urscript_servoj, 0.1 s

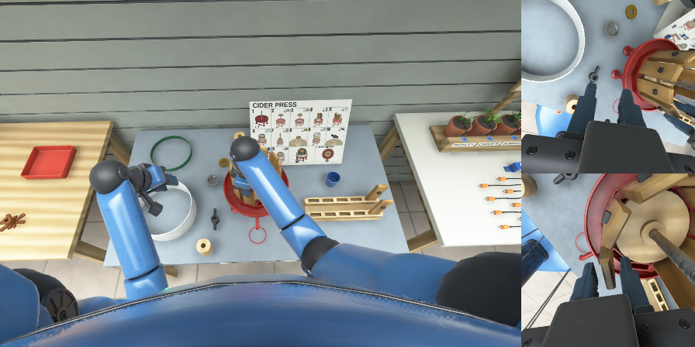R joints -32 16 88 0 -104 -40, 461 27 264, 0 0 -100, 95 -31 0, 30. L joints 19 -6 126 19 -102 9, 442 262 349, 37 -22 -90, 28 -90 33, 30. Torso joints 842. Base. Camera 96 -2 1029, 48 -2 -88, -3 -100 0
servoj([-0.5668, 0.2734, 1.5414, 0.0003, -1.8124, -0.6923]) # right
rq_move(174) # right
servoj([0.3273, -0.0963, 2.1991, 0.3387, -1.7850, 0.1511]) # left
rq_move(175) # left
set_torso([0.842])
set_base([0.000, 0.000, 0.0000])

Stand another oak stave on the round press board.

servoj([-0.5372, 0.2515, 1.6510, -0.0038, -1.8925, -0.7406]) # right
servoj([0.3252, -0.0973, 2.2011, 0.3376, -1.7851, 0.1529]) # left
